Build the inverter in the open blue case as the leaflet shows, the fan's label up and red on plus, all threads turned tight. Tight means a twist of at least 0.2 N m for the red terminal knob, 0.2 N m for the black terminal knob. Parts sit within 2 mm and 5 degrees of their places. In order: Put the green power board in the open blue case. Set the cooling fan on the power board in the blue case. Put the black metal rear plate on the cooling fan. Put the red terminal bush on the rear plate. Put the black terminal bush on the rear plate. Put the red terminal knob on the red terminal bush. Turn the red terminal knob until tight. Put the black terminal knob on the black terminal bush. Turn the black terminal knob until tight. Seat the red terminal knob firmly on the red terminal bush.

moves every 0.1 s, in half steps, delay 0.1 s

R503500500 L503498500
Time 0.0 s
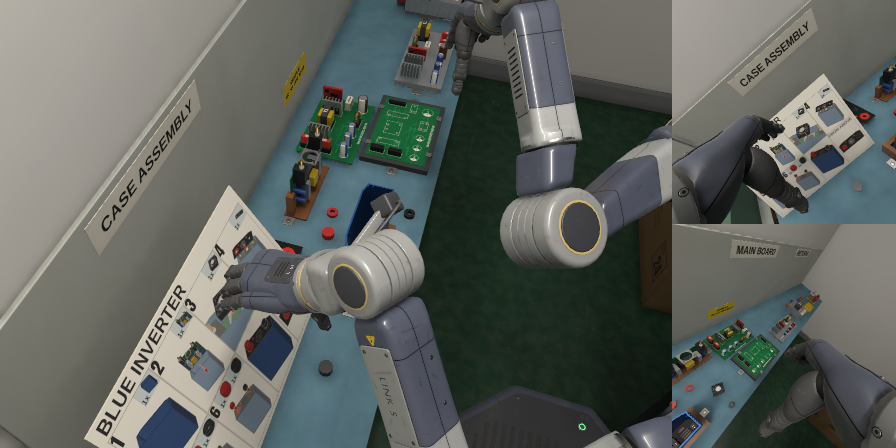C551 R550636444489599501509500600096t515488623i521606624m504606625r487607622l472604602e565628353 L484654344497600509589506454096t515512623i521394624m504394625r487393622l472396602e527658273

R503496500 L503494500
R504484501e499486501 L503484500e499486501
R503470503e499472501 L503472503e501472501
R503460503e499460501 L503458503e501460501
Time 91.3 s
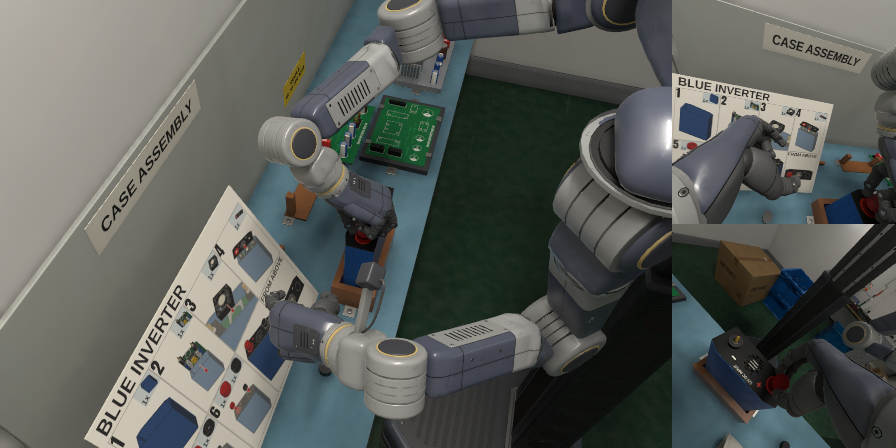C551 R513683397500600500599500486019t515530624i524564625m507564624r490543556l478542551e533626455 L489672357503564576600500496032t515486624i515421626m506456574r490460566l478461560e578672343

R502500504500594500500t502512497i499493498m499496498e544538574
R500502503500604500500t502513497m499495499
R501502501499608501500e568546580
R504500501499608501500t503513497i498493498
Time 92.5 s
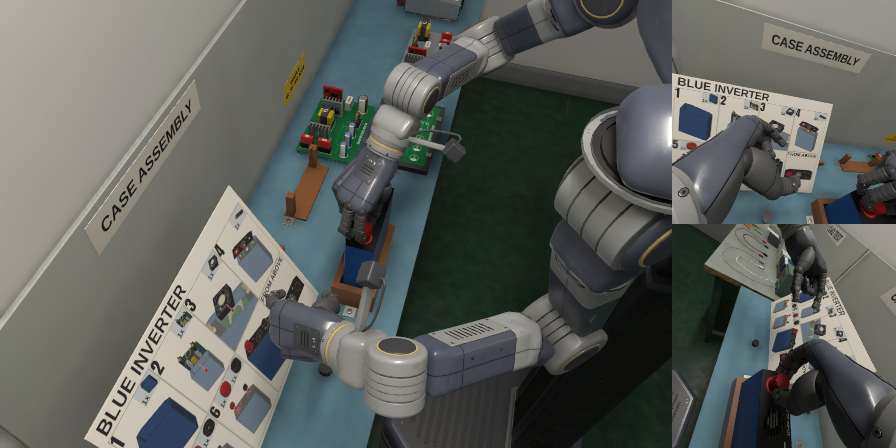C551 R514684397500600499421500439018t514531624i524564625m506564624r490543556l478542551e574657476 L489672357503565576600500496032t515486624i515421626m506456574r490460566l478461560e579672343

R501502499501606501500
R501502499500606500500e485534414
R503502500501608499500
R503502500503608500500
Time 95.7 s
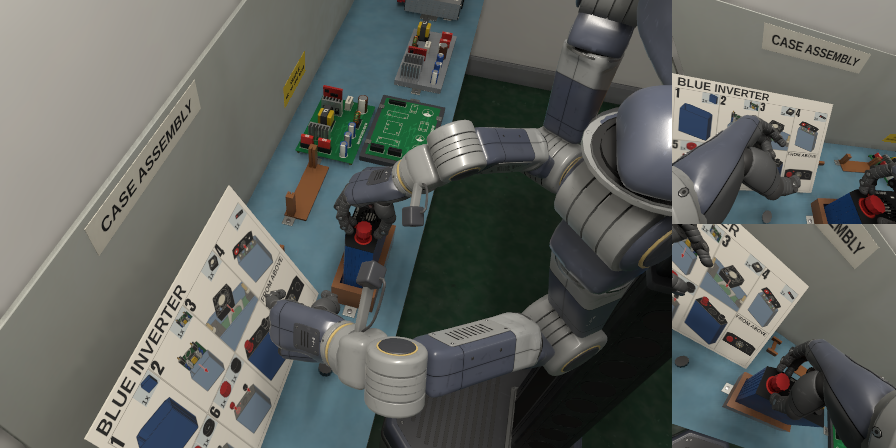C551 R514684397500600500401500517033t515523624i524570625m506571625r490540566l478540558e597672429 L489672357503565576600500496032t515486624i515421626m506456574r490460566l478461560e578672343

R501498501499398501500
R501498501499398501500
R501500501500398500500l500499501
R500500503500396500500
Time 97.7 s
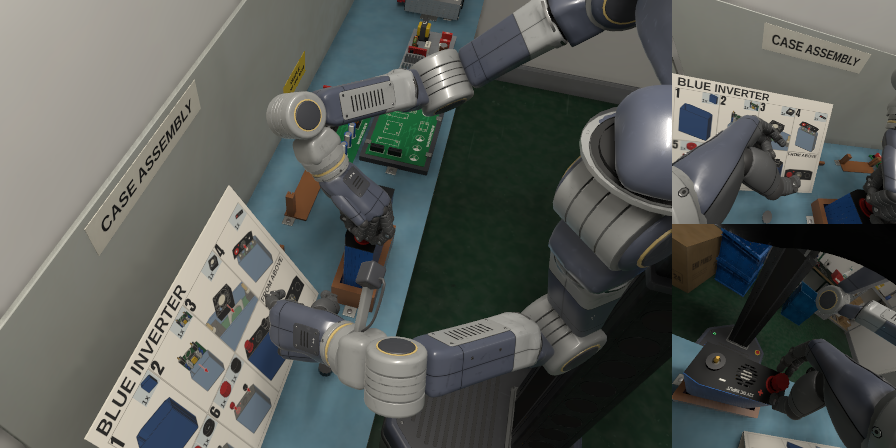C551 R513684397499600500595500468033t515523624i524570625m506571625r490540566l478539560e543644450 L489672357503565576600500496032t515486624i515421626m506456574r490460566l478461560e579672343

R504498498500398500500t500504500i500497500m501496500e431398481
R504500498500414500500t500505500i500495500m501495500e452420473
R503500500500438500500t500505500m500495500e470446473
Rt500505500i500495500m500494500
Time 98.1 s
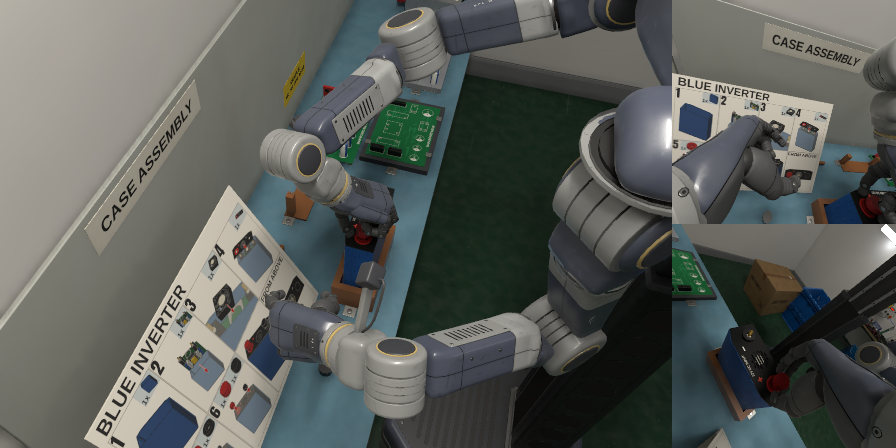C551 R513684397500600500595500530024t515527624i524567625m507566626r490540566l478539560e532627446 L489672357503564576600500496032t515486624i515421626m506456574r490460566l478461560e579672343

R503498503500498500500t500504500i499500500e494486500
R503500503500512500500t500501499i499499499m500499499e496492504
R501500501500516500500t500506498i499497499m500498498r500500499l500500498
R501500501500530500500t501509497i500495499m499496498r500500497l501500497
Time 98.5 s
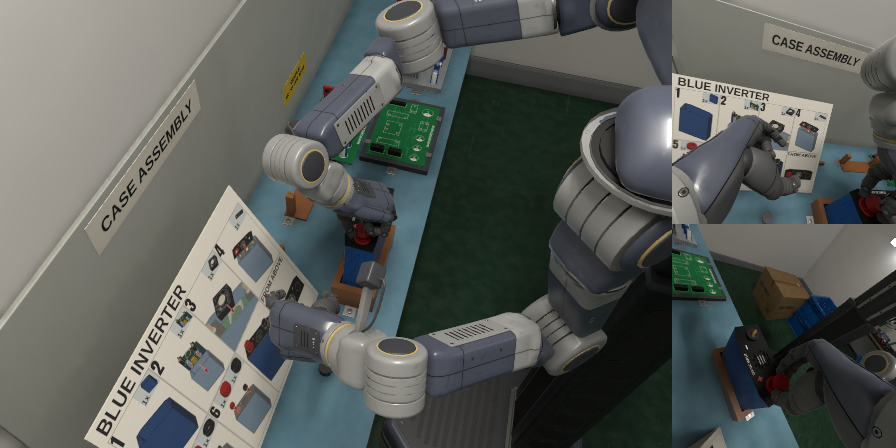C551 R513684397500600500596500527021t515529624i523566625m507565625r490540566l478539560e531625446 L489672357503565576600500496032t515486624i515421626m506456574r490460566l478461560e579672343

R503498503500546500500
R504498501499568501500m500495498r500500497l501501497
R503500503499590501500t502508498i499495499m500495498r500500497e529532563
R503500503499600499500t502509498l501501498
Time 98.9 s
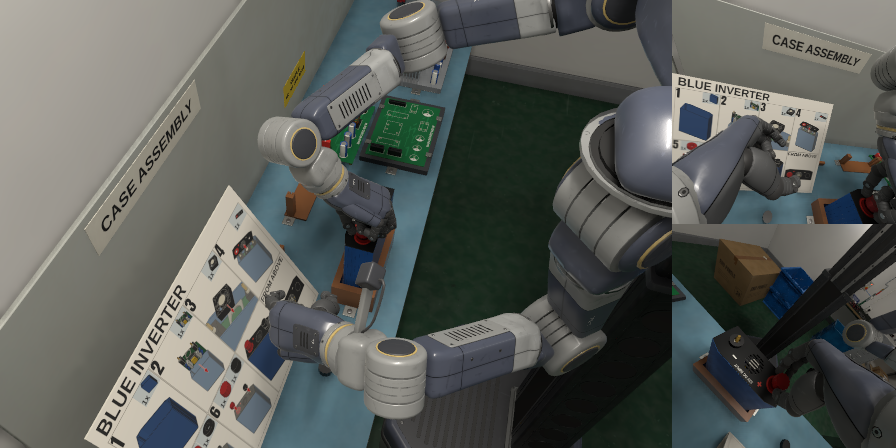C551 R513684397499600500597501477019t515530624i524565625m506564625r490540562l479540556e535631456 L489672357503565576600500496032t515486624i515421626m506456574r490460566l478461560e579672343

R503498503499602499500m500494498r500500497l500500498
R503498503499602501500t502511497i499494498l500500498e564548573
R503500503500602500500t502512497i499493498m500493498r500501497l500500498
R504500501500602500500l500501498
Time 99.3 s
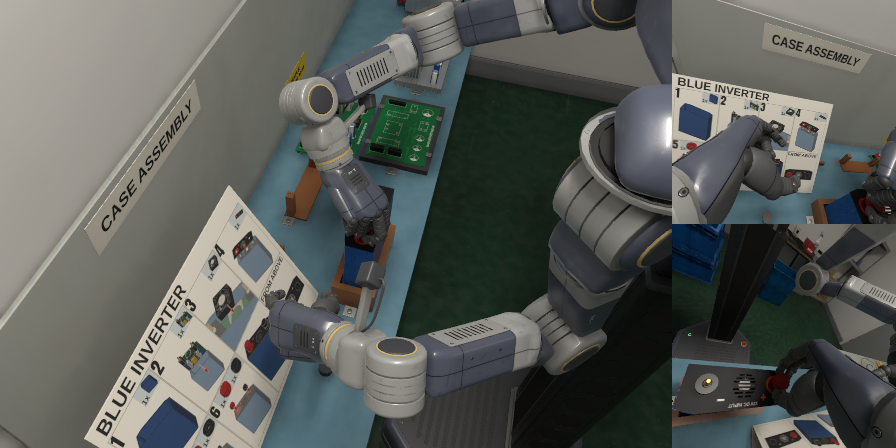C551 R513684397500600500554500416019t515530624i524564625m506564625r490540559l479540553e549641471 L489672357503565576600500496032t515486624i515421626m506456574r490460566l478461560e579672343

R504500501500602500500r500501498e583550545
R504500501500602500500
R504500501500602500500r499501499l500501499
R504500501500602500500
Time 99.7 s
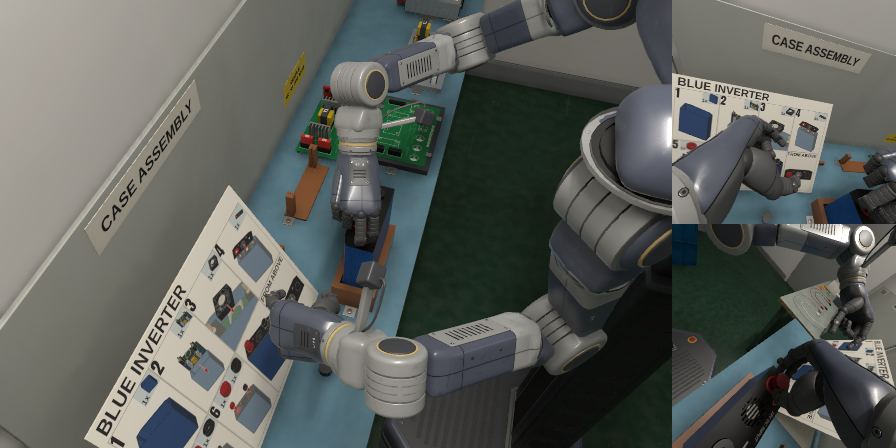C551 R514684397499600500481500402019t515531624i524564625m506564625r490542557l478541552e567652477 L489672357503565576600500496032t515486624i515421626m506456574r490460566l478461560e579672343

R503500500500602500500
R503500500500602500500t503512496r500501499
R504500498500604500500
R503500497500604500500
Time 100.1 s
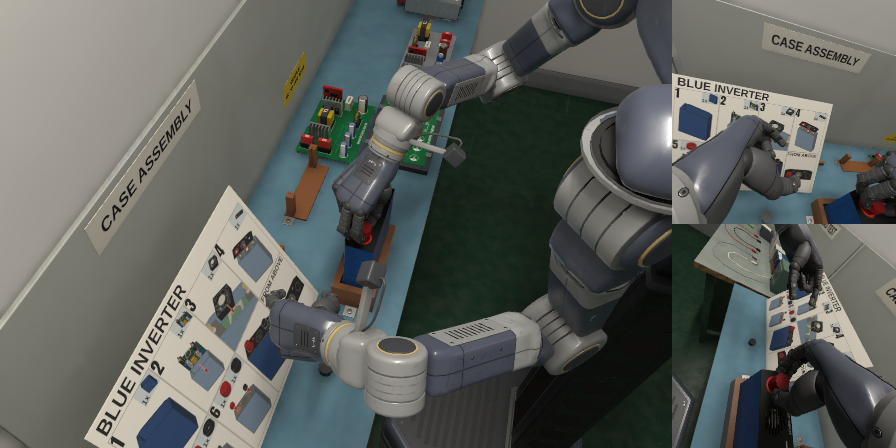C551 R514684397500600500418500443019t516530624i524564625m506563625r490543556l478542551e580664468 L489672357503565576600500496032t515486624i515421626m506456574r490460566l478461560e579672343

R503500497500602500500e499526432
R503500500501602499500
R501500499501602499500
R501500499503604500500e424484441
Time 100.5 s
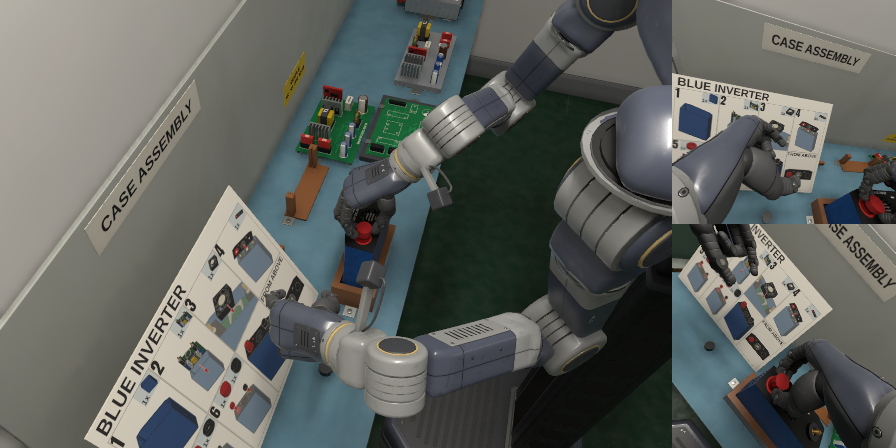C551 R514684397500600499401500516019t516530624i524564625m506563625r490543556l478542551e576667454 L489672357503565576600500496032t515486624i515421626m506456574r490460566l478461560e578672343

R503500497503600500500
R501498496501574501500e466494430
R501496496500544500500e517512427
R503498497501528499500e542518425
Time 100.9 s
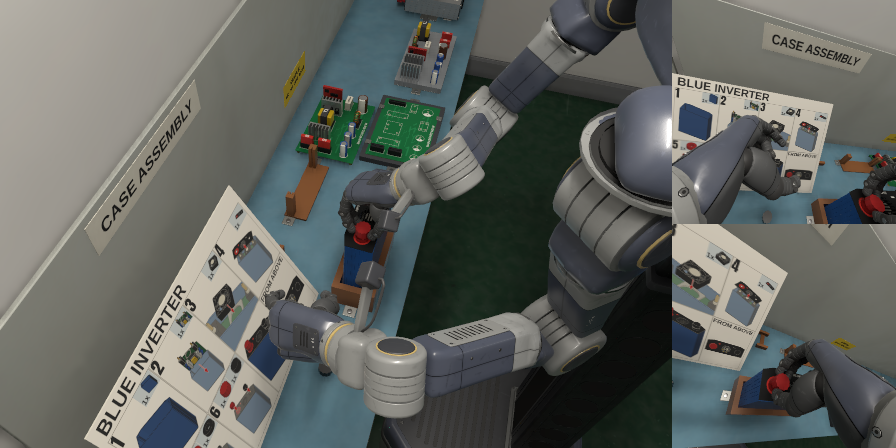C551 R513684397498600499425500566019t515530624i524564625m506563625r490543556l478542551e570667440 L489672357503565576600499496032t515486624i515421626m506456574r490460566l478461560e578672343

R503500500501524499500e543514428
R504500498501524499500e536508433
R503500497501524499500e530500436
R501500499501524499500e526496440
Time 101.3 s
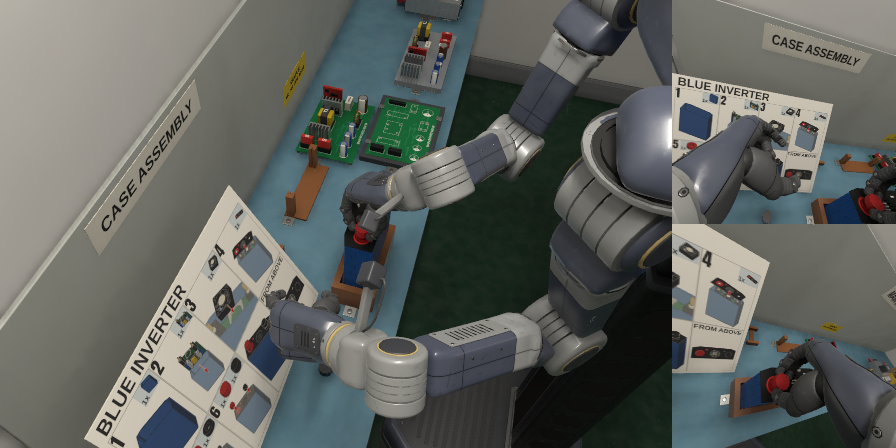C551 R514684397499600500439500579019t516530624i524564625m506563625r490543556l478542551e579669426 L489672357503565576600500496032t515486624i515421626m506456574r490460566l478461560e578672343

R503500500501524499500t502512497i499495499m500495498e522494442
R503498500500532500500t501505499i499498499m500498499e522488434
R501498499500542500500t500499500i500501500m500501500e521478422
R504500498500538500500t500499500i500502500m500502500e516476431
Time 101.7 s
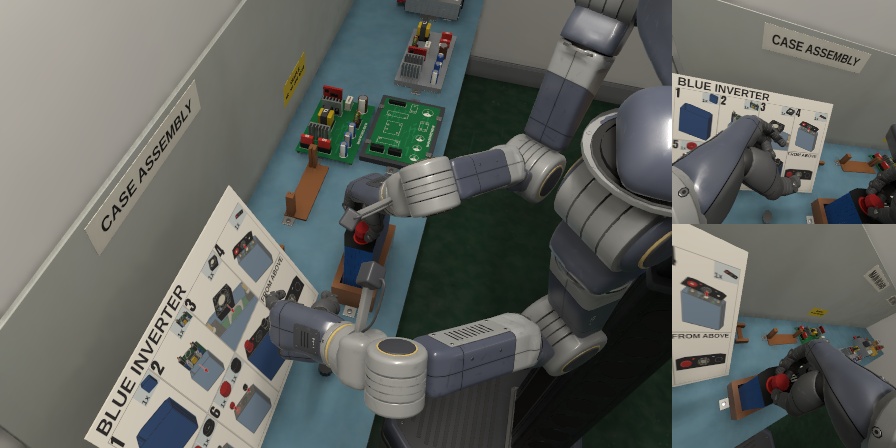C551 R513684397499600500460500592020t515529624i524565625m506564625r490543556l478542551e584666411 L489672357503565576600500496032t515486624i515421626m506456574r490460566l478461560e578672343

R504500498500524500500t501497500i500503500m500503500e510482455
R503500500500512500500t501496500i500504500m500503500
Rt500496500i500504500m500505500r500498502l500499502
Rm500505499r500498506l500499503
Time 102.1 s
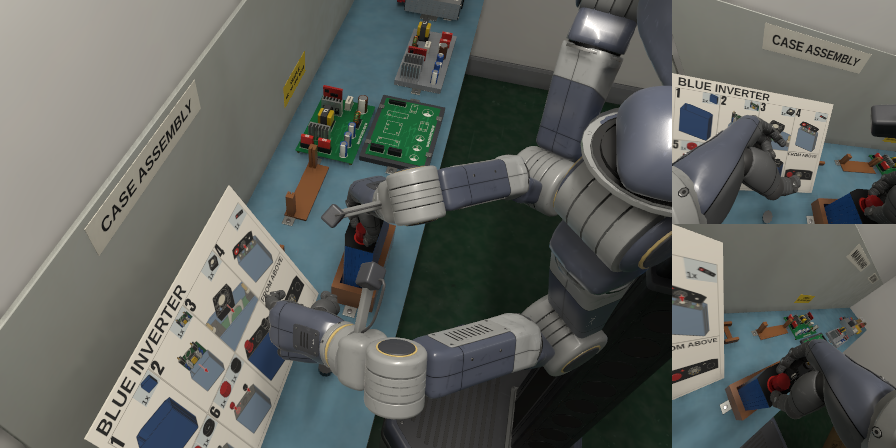C551 R514684396499600500471500596029t516525624i524569625m507568626r490542556l478541551e585663405 L489672357503565576600500496032t515486624i515421626m506456574r490460566l478461560e579672343

R503500503t500498500m500503499r500500505l501497504
Rm500501500r500500503l501499505
Rr500500502l500500503
R501498501500496500500r500500502l500500503
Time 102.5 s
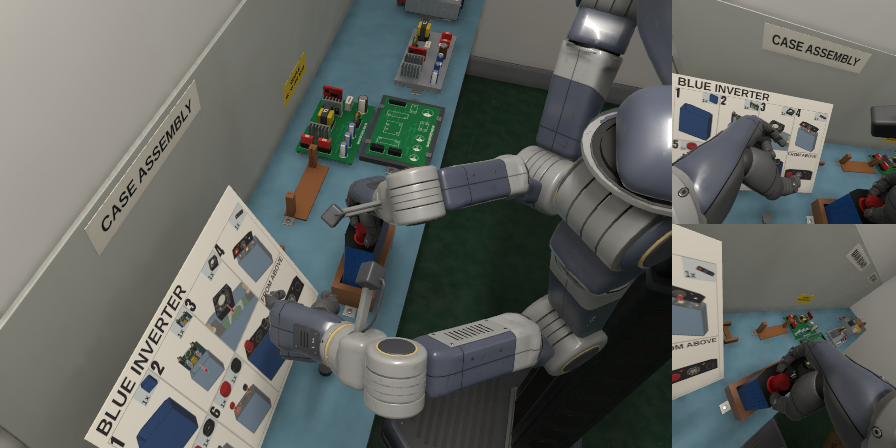C551 R514684396499600500471500596033t515523624i524570625m507572625r490541562l479539557e585663406 L489672357503565576600500496032t515486624i515421626m506456574r490460566l478461560e579672343

R501498501500476500500m500499500r500500502e520508504
R503500503500452500500r500500502
R504500501500424500500r500500502l501500501
R503498503500404500500
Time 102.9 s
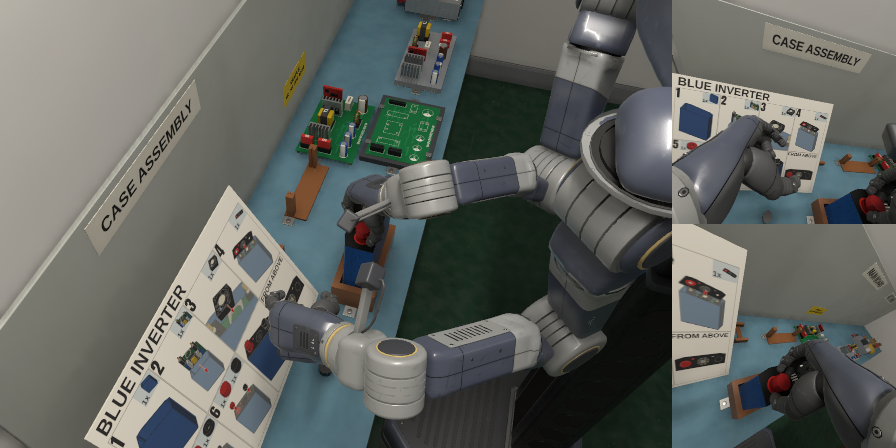C551 R514684396500600500440500580032t515523624i524570625m507571625r490541564l479539559e590667412 L489672357503564576600500496032t515486624i515421626m506456574r490460566l478461560e578672343

R503498503500396500500r500499501
R503498503500394500500r500499501
R503500503500394500500
R503500503500396500500
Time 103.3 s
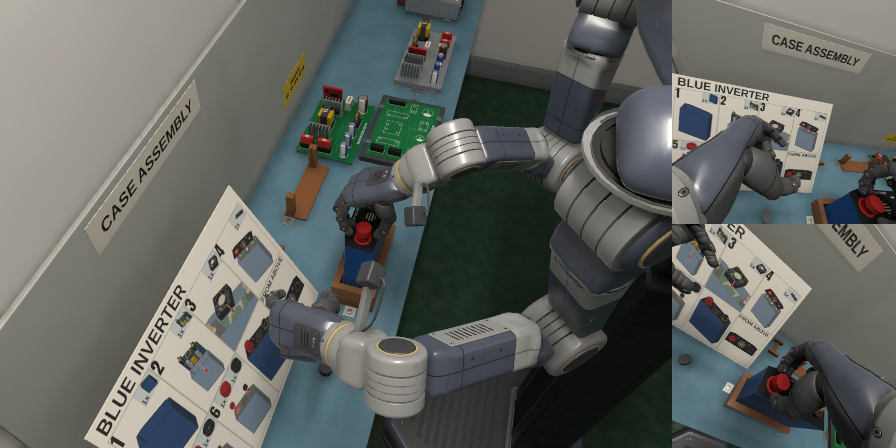C551 R514684397500600500401500513032t515523624i524570625m507571625r490540566l479539559e597672429 L489672357503565576600500496032t515486624i515421626m506456574r490460566l478461560e578672343

R503498503499398501500
R501498501499398501500
R500498503500396500500
R501500501500394500500
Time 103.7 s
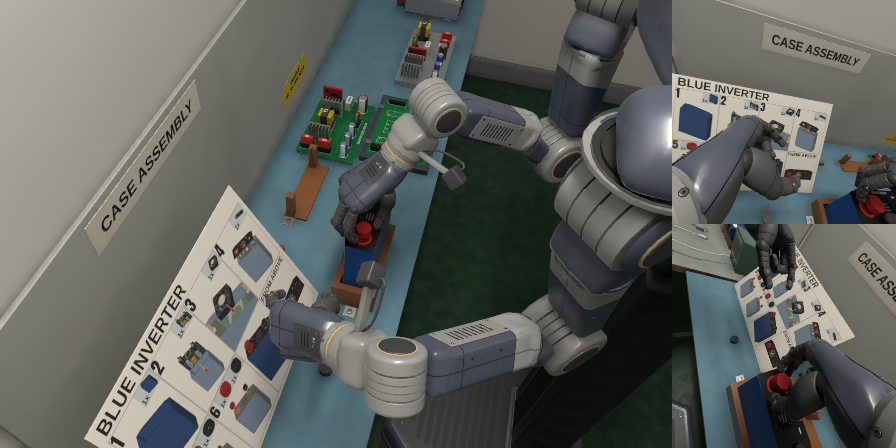C551 R514684397500600501420501441032t515523624i524570625m507571625r490540566l479539559e596672431 L489672357503565576600500496032t515486624i515421626m506456574r490460566l478461560e578672343

R500500500499394501500e433486451
R500498500499394501500
R501498499500394500500
R500498500500398500500
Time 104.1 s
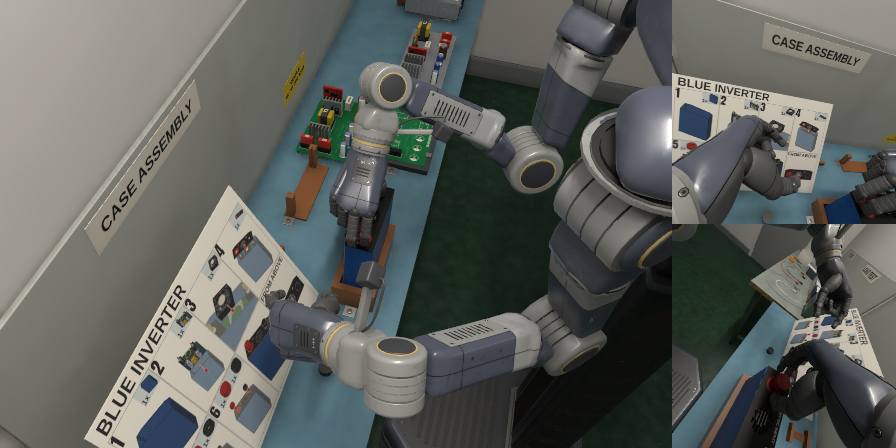C551 R514684397500600500486500401032t515523624i524570625m507571625r490540566l479539559e580668422 L489672357503565576600500496032t515486624i515421626m506456574r490460566l478461560e578672343

R500496500500422500500e432476507
R501496501500448500500e454490542
R504500501500462500500e464496564
R504500501500466500500e464492564
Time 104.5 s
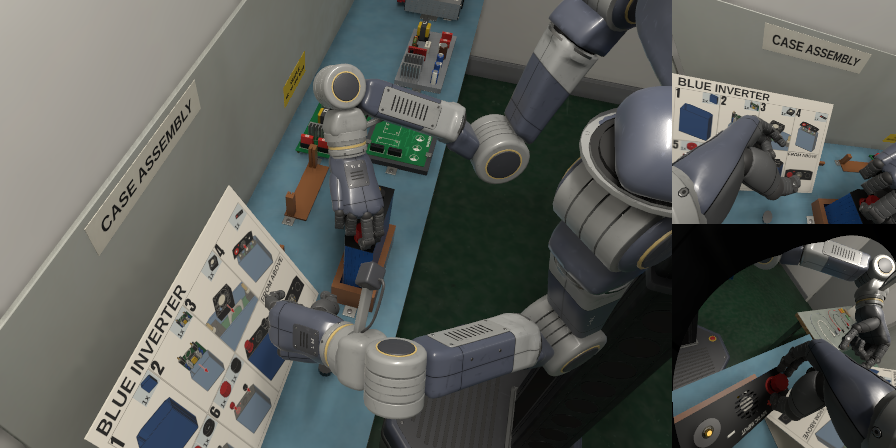C551 R513684397500600500532500405032t515523624i524570625m507571625r490540566l479539559e568665429 L489672357503565576600500496032t515486624i515421626m506456574r490460566l478461560e579672343

R501500501499464501500e464486556
R501500499499460501500e458478553
R501498499500448500500e445466558
R503498500500436500500e433450558
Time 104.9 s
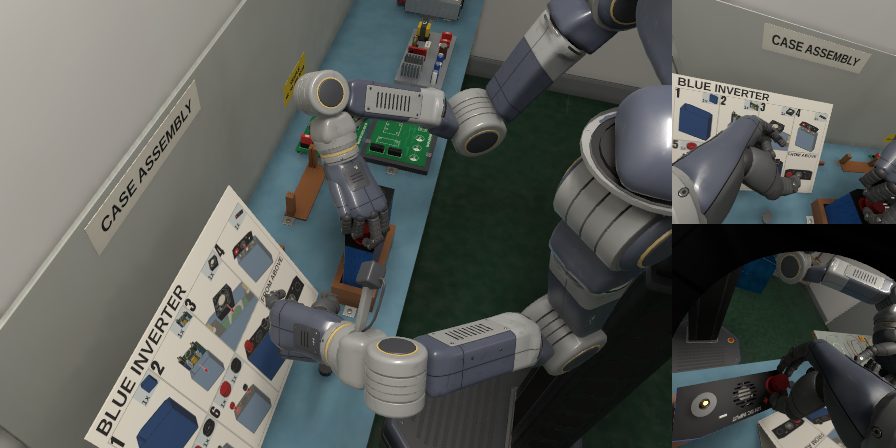C551 R513683397499600500561500421032t515523624i524570625m507571625r490540566l479539559e559660442 L489672357503565576600500496032t515486624i515421626m506456574r490460566l478461560e579672343

R503500500500426500500e426436550
R504500498500414500500e417418539
R503500500501404501500e415402521
R503500500501398501500e419394498
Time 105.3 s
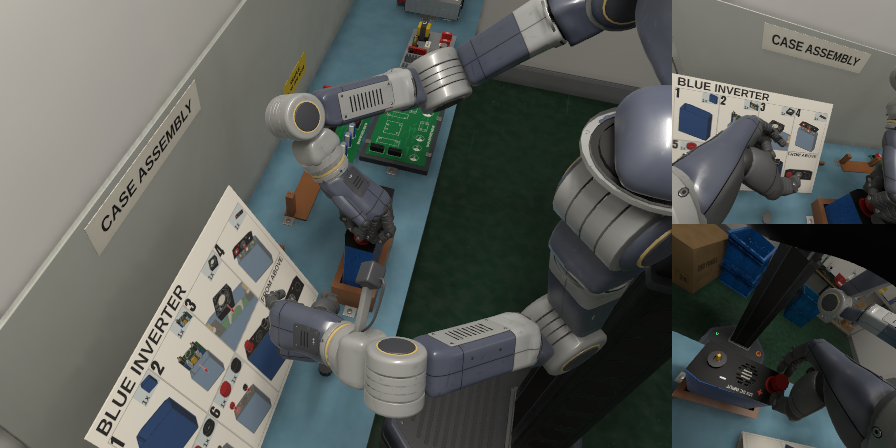C551 R513684397499600500596501472032t515523624i524570625m507571625r490540566l479539559e542643450 L489672357503565576600500496032t515486624i515421626m506456574r490460566l478461560e579672343

R504500498500402500500t500504500i500495500m500495500e434400478
R503500500500420497500t500509500e456424471
R504498501501444499500t499506500m500495500e475450477
R504498501500476500500i500495500m499500500
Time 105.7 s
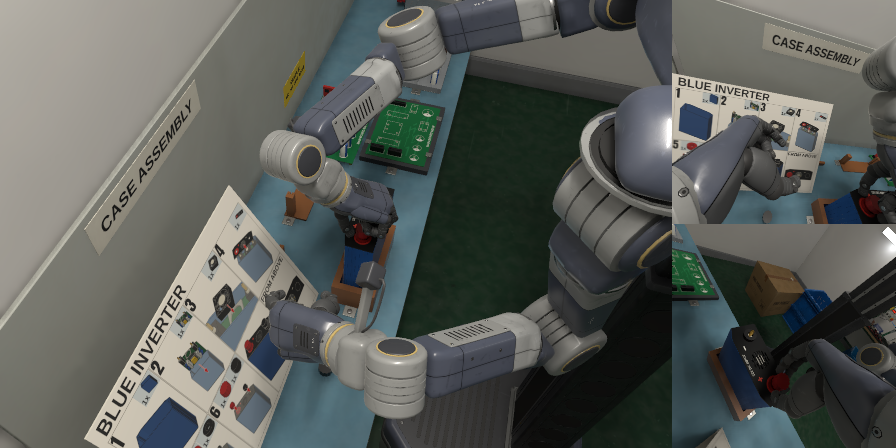C551 R513684397500600500596500527023t516529624i524566625m507567625r490540566l479539559e532628447 L489672357503565576600500496032t515486624i515421626m506456574r490460566l478461560e579672343

R504500501500502500500t500499500i500499500m500499500e496490502
R504500501500512500500t500505499i499497499m500497499r500500499e499496507
R501500501499518501500t501511497i499496498m500494498r500500497l500500498
R501500501499532501500t501512497
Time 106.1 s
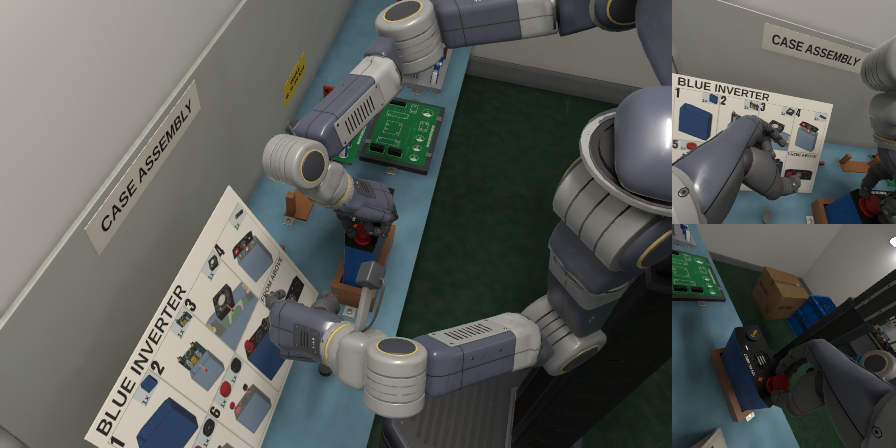C551 R513684397499600500597501525020t515530624i524565625m506565625r490540565l479539559e531626447 L489672357503565576600500496032t515486624i515421626m506456574r490460566l478461560e579672343

R501498501500550500500t501508498m500496498r500500497l501500497
R503500503499574499500i499496499m500495498r500500497e520524547
R503500503497592500500t502508498l501501498
R503498503500600500500r500500497l500500498
